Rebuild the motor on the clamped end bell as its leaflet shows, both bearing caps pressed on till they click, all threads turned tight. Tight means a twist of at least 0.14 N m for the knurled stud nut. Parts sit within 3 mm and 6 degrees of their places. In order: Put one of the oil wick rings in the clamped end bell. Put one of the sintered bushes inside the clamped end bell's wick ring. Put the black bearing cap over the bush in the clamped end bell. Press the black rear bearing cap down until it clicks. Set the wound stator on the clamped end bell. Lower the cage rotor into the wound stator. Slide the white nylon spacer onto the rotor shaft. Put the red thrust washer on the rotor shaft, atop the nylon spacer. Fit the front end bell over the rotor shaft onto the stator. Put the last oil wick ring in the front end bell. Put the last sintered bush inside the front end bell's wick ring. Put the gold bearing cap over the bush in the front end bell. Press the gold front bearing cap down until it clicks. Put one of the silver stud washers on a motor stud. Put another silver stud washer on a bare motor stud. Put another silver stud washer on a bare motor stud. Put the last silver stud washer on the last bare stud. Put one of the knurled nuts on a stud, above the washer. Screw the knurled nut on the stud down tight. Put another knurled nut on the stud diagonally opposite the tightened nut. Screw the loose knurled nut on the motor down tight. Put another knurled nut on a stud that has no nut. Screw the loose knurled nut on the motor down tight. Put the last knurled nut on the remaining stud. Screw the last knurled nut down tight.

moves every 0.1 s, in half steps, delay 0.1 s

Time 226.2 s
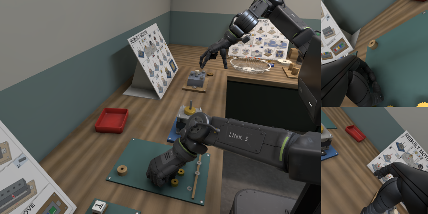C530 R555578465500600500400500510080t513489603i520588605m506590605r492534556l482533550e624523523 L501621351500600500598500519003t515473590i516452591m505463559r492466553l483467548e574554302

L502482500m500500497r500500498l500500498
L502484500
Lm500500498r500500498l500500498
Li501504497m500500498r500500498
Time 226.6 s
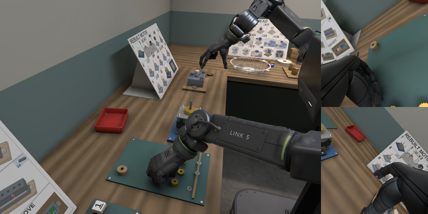C530 R555578465500600500400500510080t513489603i520588605m506590605r492534556l482533550e624523523 L501618351500600500598500519003t515473591i515452592m505463556r492466551l482467546e575553302

Lt500496498i500503498l500499498
Lt500497499i500502499r499499499l500499499
Lm500500501r499498500l500499500
Lm500500502l500500501
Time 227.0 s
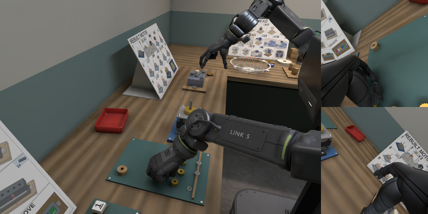C530 R555578465500600500400500510080t513489603i520588605m506590605r492534556l482533550e624523523 L501618351500600500598500519003t515473591i515452592m505463554r492466549l482466544e575553302

Lr500499501
L502496502
hold
L502494500
hold
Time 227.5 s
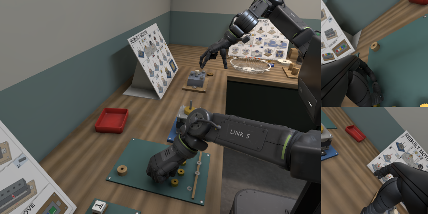C530 R555578465500600500400500510080t513489603i520588605m506590605r492534556l482533550e624523523 L501618351500600500598500519003t515473591i515452592m505463556r492465550l482466545e575553302

hold
hold
L502506502
L502514502
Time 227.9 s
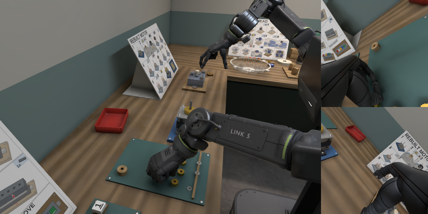C530 R555578465500600500400500510080t513489603i520588605m506590605r492534556l482533550e624523523 L501618351500600500598500519003t515473591i515452592m505463556r492465550l482466545e575553302

L502516502
L502512500t500498499r500500501l500500501
L502506500t500499500i500501500r500500501l500500501
Lt500501500i500499500r500500499l500500499
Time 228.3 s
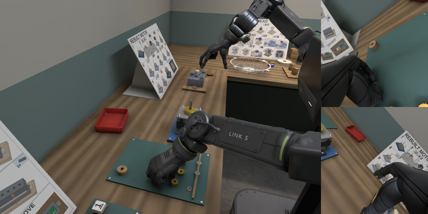C530 R555578465500600500400500510080t513489603i520588605m506590605r492534556l482533550e624523523 L501620351500600500598500519003t515473591i515452592m505463556r492465550l482466546e574554302

Lt500502500i500498500r500500499l500500499
Lt500505500i499493500m500500502r500501501l500500501
Lt500506501i499492500m500500504r500501504
Lt500503500m500500505
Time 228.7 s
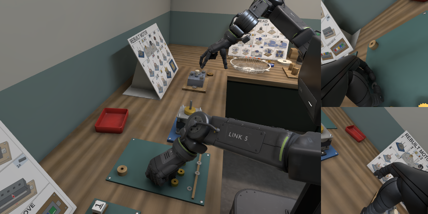C530 R555578465500600500400500510080t513489603i520588605m506590605r492534556l482533550e624523523 L501620351500600500598500519010t514477591i515446592m505463558r492466551l482466546e574554302

Lr500500504l500500501
Lr500500502l500500501
L502496500m500500501l500500501
L502494500500496500500r500500501l500500501
L504488498500488500500m500500501l500500501e493488507
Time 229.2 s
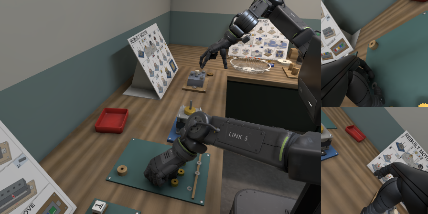C530 R555578465500600500400500510080t513489603i520588605m506590605r492534556l482533550e624523523 L501620351500600500598500519012t514478591i514443592m505463561r492466555l481466547e574554302

L504484496500476500500l500500501
L507480495500468500500l501501502
L504476496500462500500
L504478496498458500500
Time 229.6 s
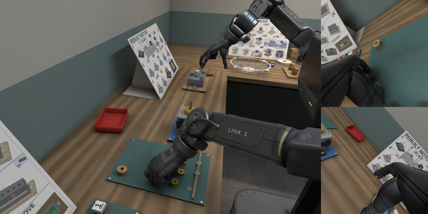C530 R555578465500600500400500510080t513489603i520588605m506590605r492534556l482533550e624523523 L501618350500600500596500529012t514478591i514443592m505463562r492466555l481466549e573552303

L504482496498458500500
L504488498498470500500
hold
hold
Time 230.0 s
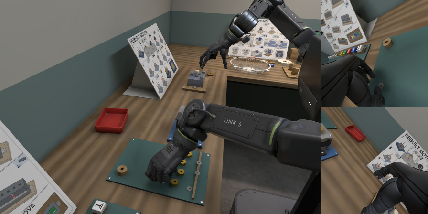C530 R555578465500600500400500510080t513489603i520588605m506590605r492534556l482533550e624523523 L501615349500600500586500551012t514478591i514443592m505463562r492466555l482467550e570551306

hold
hold
L500510502
L498520502
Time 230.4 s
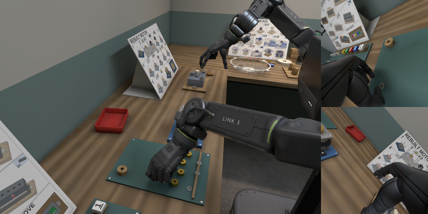C530 R555578465500600500400500510080t513489603i520588605m506590605r492534556l482533550e624523523 L501615349500600500585500552012t514478591i514443592m505463562r492466555l482467550e570551306

L498526502
L500522502
L502518502
L502512502
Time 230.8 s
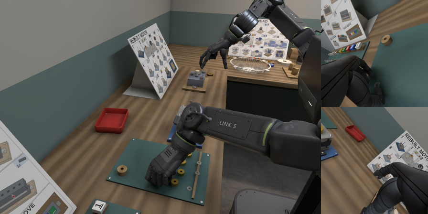C530 R555578465500600500400500510080t513489603i520588605m506590605r492534556l482533550e624523523 L501619350500600500585500552012t514478591i514443592m505463562r492466555l482467550e569552307

L502508500
hold
L502502500
L502502500
Lt500495500i500505500
hold
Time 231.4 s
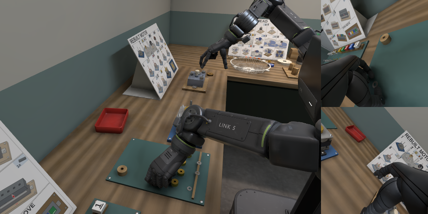C530 R555578465500600500400500510080t513489603i520588605m506590605r492534556l482533550e624523523 L501620350500600500585500552012t514478591i514443591m505463562r492466555l482467550e569552307

hold
Li500505501
hold
Lt500499500i500505501
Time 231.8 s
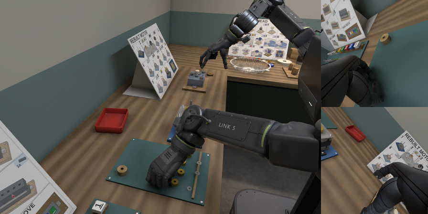C530 R555578465500600500400500510080t513489603i520588605m506590605r492534556l482533550e624523523 L501621350500600500585500552005t514473591i515449591m506463562r492466555l482467550e569553307

Lt500498500i500505500
Lt500501500i500501500
Lt500499498i500502498m500500499
Lt501496497i501504497m500500497r500500497l500500498
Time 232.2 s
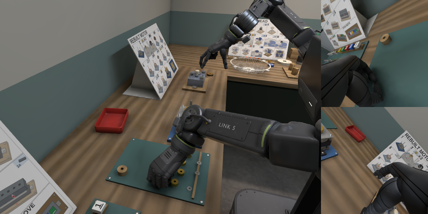C530 R555578465500600500400500510080t513489603i520588605m506590605r492534556l482533550e624523523 L501620350500600500585500552003t514473591i515452592m506463562r492466555l482467550e569552307

L504500500t501495497i501505497
L504494500t501494498i501506498m500500497l501500498
L502488500m500500497r500500498l501499498
L502482500r500500498
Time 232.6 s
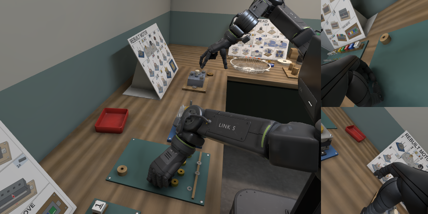C530 R555578465500600500400500510080t513489603i520588605m506590605r492534556l482533550e624523523 L501621350500600500585500552003t515474590i515452591m506463559r492466553l482467548e569553307

L502482500m500500497r500500498l500500498
hold
Lm500500497r500500498l500500498
hold
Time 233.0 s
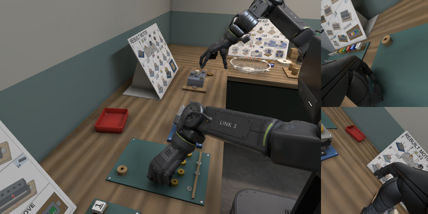C530 R555578465500600500400500510080t513489603i520588605m506590605r492534556l482533550e624523523 L501618350500600500585500552003t515474591i515453592m506463556r492466551l482467546e569552307

hold
L503488506500506500500m500499498r500499498l500499499
L505478513500512500500
L509466525500518500500e502484500
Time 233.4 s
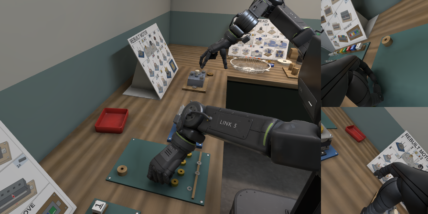C530 R555578465500600500400500510080t513489603i520588605m506590605r492534556l482533550e624523523 L501618350500600500586500551003t515474591i515453592m506463554r492466549l482466544e569552307

L514460542500520500500e497480506
L519452564502520500500r499499499l500499499e488476517
L523446581500520500500e481474526
L526442593500520500500e474468537
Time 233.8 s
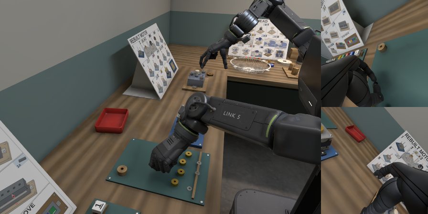C530 R555578465500600500400500510080t513489603i520588605m506590605r492534556l482533550e624523523 L502612356500600500591500542004t515474591i515453592m506462553r492465548l482465543e569549307

L529444600500520500500e473454543
L529442602502520500500e472446551
L531444600500520500500e475434560
L529444600500518500500e477434564
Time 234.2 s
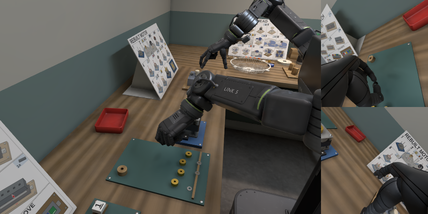C530 R555578465500600500400500510080t513489603i520588605m506590605r492534556l482533550e624523523 L507603372500600500595500532004t515474591i515453592m506462553r491464547l482465543e565542314

L529444600500520500500e483428569
L529444600500520500500e485436569
L529444600500520500500e490434573
L529444600500520500500e496436576
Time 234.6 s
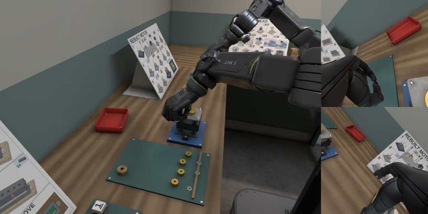C530 R555578465500600500400500510080t513489603i520588605m506590605r492534556l482533550e624523523 L511594388500600500598500521004t515474591i515453592m506462553r491464547l482465543e562531324

L529446600502520500500e496446576
L531458602502520500500e492462576
L531476600502518500500e486478575
L525514583500516498500e481498566
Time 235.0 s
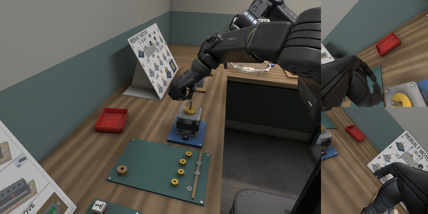C530 R555578465500600500400500510080t513489603i520588605m506590605r492534556l482533550e624523523 L516585407500600500600500508004t515474591i515453592m506462553r491464547l482465543e561521340

L518546558
L510558533502506500500
L507554513
L504542504502502500500
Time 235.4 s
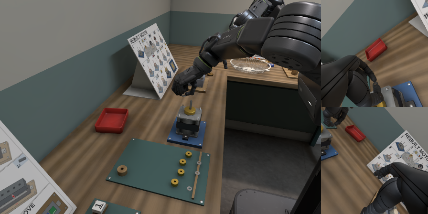C530 R555578466500600500400500510080t513489603i520588605m506590605r492534556l482533550e624523523 L519590416500600499600500503004t515474591i515453592m506462553r491464547l482465543e558522346

L504532498
L502520498
hold
hold
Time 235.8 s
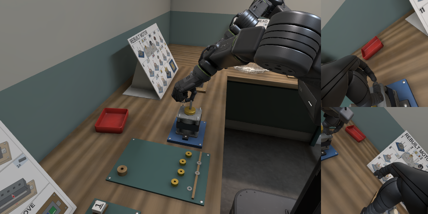C530 R555578465500600500400500510080t513489603i520588605m506590605r492534556l482533550e624523523 L519596417500600500600500502004t515474591i515453592m506462553r491464547l482465543e556525347

hold
hold
L502502498
L500504498
L502506498
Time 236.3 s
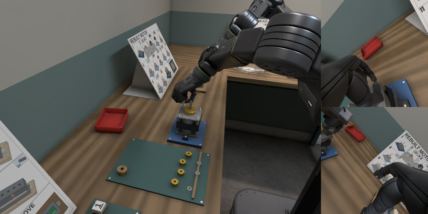C530 R555578465500600500400500510080t513489603i520588605m506590605r492534556l482533550e624523523 L519597417500600500600500502004t515474591i515453592m506462553r491464547l482465543e556526347

L502506498
hold
L502502500
L500500500
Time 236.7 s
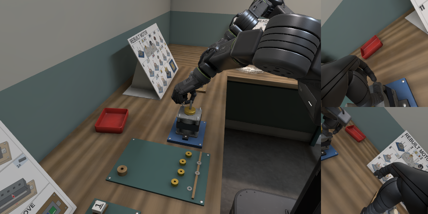C530 R555578465500600500400500510080t513489603i520588605m506590605r492534556l482533550e624523523 L519598417500600500600500502004t515474591i515453592m506462553r491464547l482465543e556526347

L500500498
L500500496
hold
L502502498
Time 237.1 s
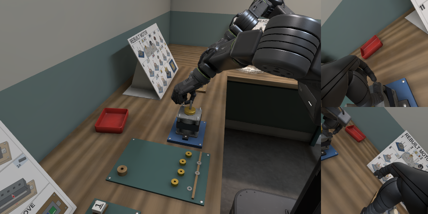C530 R555578465500600500400500510080t513489603i520588605m506590605r492534556l482533550e624523523 L519598417500600500600500502004t515474591i515453592m506462553r491464547l482465543e556526347

hold
hold
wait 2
L502502500
L502504500
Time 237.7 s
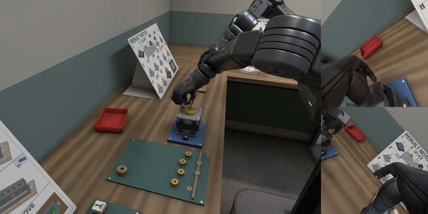C530 R555578465500600500400500510080t513489603i520588605m506590605r492534556l482533550e624523523 L519599417500600500600500502004t515474591i515453592m506462553r491464547l482465543e556527347

L502506498
L502504498t500495498i501504498
L502502498t500498499i500502499
Lt500501500i500499500
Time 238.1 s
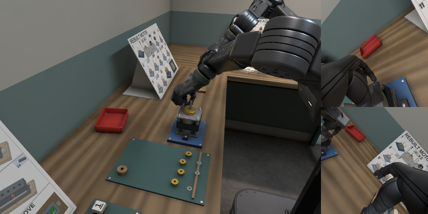C530 R555578465500600500400500510080t513489603i520588605m506590605r492534556l482533550e624523523 L519600417500600500600500502004t515474591i515453592m506462553r491464547l482465543e555527347

Lt500502500i500498500
Lt500503500i500497500
Lt500505500i499493500m500501503r500500501l500501502
Lt500503500i499493500m500500505r501503503
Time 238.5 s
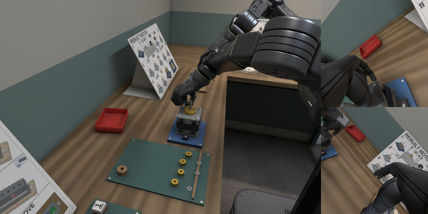C530 R555578465500600500400500510080t513489603i520588605m506590605r492534556l482533550e624523523 L519600417500600500600500502007t514476591i515450592m506462553r491464547l482465543e555527347

Lt500501500m500500505r500501505l501502505
Lt500499500m500500505r500501503l500501502
Lm500500504r500500502l501502503
Lm500501504r500500502l500501502
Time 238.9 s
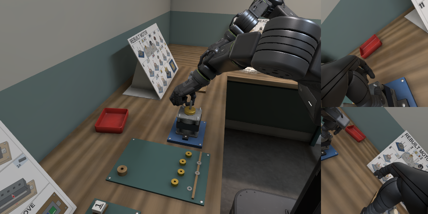C530 R555578465500600500400500510080t513489603i520588605m506590605r492534556l482533550e624523523 L519600417500600500600500502011t514477591i515444592m506463559r491466552l482466547e555527347

hold
Lr500500502
Lr500500502l501500501
Ll501500501
L502496498
L502490498r500500501l500500501
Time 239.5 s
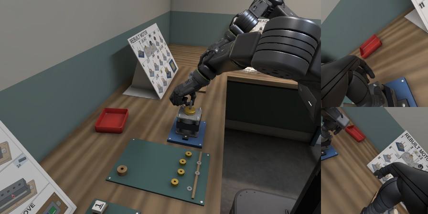C530 R555578465500600500400500510080t513489603i520588605m506590605r492534556l482533550e624523523 L519600417500600500600500502011t514477590i514444592m506464562r492466555l482468549e555527347

L502482498
L502472500e508484501
L502460498
L502448498
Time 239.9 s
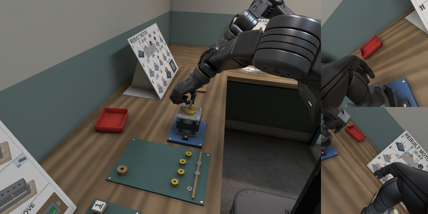C530 R555578465500600500400500510080t513489603i520588605m506590605r492534556l482533550e624523523 L519597417500600500600500502011t514477590i514444592m506464562r492466555l482468550e556526347

L503438494500504500500
L503436486500510500500
L507442475500522500500t500501500i500499500
L510458459500532500500
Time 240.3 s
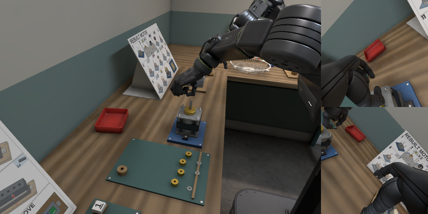C530 R555578466500600500400500510080t513489603i520588605m506590605r492534556l482533550e624523523 L519588416500600500600500500011t514477590i514444592m506464562r492466555l482468550e559522344

L512478447500540500500e525508416
L513498439500546500500e526522412
L513514437500548500500e528532410
L513526439500548500500
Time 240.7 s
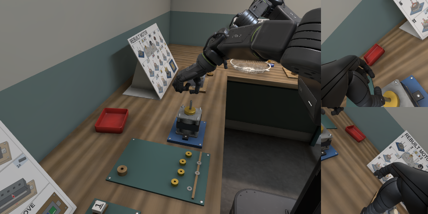C530 R555578465500600500400500510080t513489603i520588605m506590605r492534556l482533550e624523523 L520583409500600500598500480012t514478590i514443592m506464562r492466555l482468550e563523331

L512530441500546500500
L512532441500546500500
L512532441500546500500
L512534441500548500500e532562431
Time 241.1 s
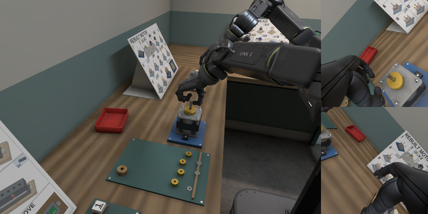C530 R555578465500600500400500510080t513489603i520588605m506590605r492534556l482533550e624523523 L522588399500600500589500454012t514478590i514443592m506464562r492466555l482468550e568530317

L512534441500548500500e533564437
L512534441500548500500
L512532443500546500500
L512532443500546500500
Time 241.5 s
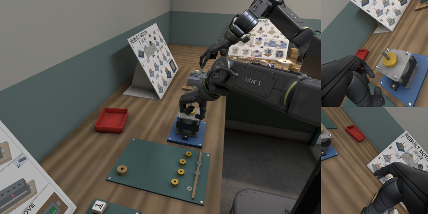C530 R555578465500600500400500510080t513489603i520588605m506590605r492534556l482533550e624523523 L524594389500600500573500432012t514478590i514443592m506464562r492466555l482468550e573540306

L512532443500546500500
L512532443500548500500
L512534443498548500500
L512536445498548500500
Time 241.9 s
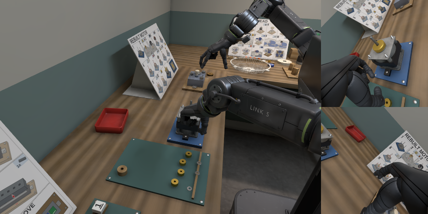C530 R555578465500600500400500510080t513489603i520588605m506590605r492534556l482533550e624523523 L526599380500600500553500415012t514478590i514443592m506464562r492466555l482468550e580548299

L512538447500548500500
L511542451500548500500
L511542457500548502500
L507540469500548502500
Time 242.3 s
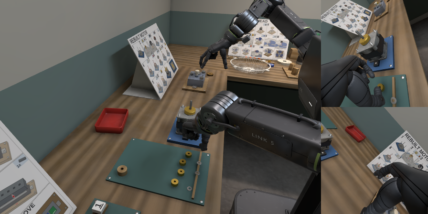C530 R555578465500600500400500510080t513489603i520588605m506590605r492534556l482533550e624523523 L527606371500600500528500404012t514478590i514443592m506464562r492466555l482468550e583553296

L504534478500548500500
L503526488500548500500e472496519
L502518496500540500500e474490519
Le483496512
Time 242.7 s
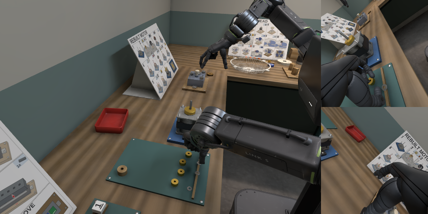C530 R555578465500600500400500510080t513489603i520588605m506590605r492534556l482533550e624523523 L528612366500600500501500400012t514478590i514443592m506464562r492466555l482468550e581554297

hold
hold
hold
hold
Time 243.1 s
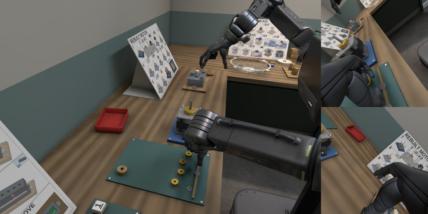C530 R555578465500600500400500510080t513489603i520588605m506590605r492534556l482533550e624523523 L528613366500600500490500400012t514478590i514443592m506464562r492466555l482468550e580554298

L506508501
L508518499
L510524499
L508522499
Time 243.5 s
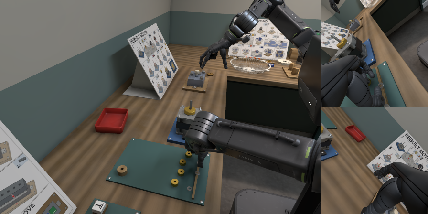C530 R555578465500600500400500510080t513489603i520588605m506590605r492534556l482533550e624523523 L529615366500600500490500400012t514478590i514443592m506464562r492466555l482468550e580554298

L506518501
L504514500
hold
L502504500
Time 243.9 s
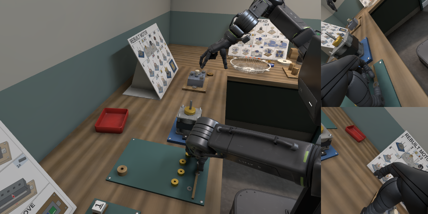C530 R555578465500600500400500510080t513489603i520588605m506590605r492534556l482533550e624523523 L529618366500600500490500400012t514478590i514443592m506464562r492466555l482468550e580555298

hold
Lt500497500i500503500
Lt500495500i500505500
L502500500
Li500505500
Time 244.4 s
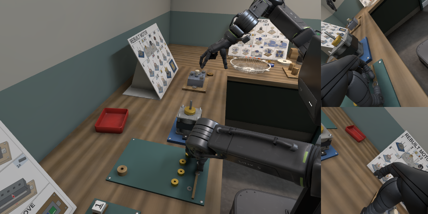C530 R555578465500600500400500510080t513489603i520588605m506590605r492534556l482533550e624523523 L529619366500600500490500400008t514475591i515446591m506464562r492466555l482468550e579555298

Li500505500
Lt500499500
Lt500498500i500505500
Lt500499500i500503500
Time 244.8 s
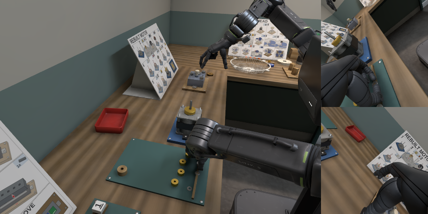C530 R555578465500600500400500510080t513489603i520588605m506590605r492534556l482533550e624523523 L529619366500600500490500400003t514473591i515451591m506464562r492466555l482468550e579555298

Lt500500499i500502499
Lt501497497i501504497m500500498r500500498l500500498
Lt501495497i501505497m500500497l501500498
L502496500t501493497i501506497r500500497
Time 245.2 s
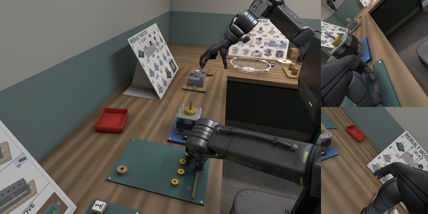C530 R555578465500600500400500510080t513489603i520588605m506590605r492534556l482533550e624523523 L529619366500600500490500400003t514474590i515452591m506464561r492466555l482468549e579555298

L502490500i501506498m500500497l501499498
L502484500m500500497r500500498l501500498
L502482500r500500498l500500498
L504486500m500500497r500500498l500500498
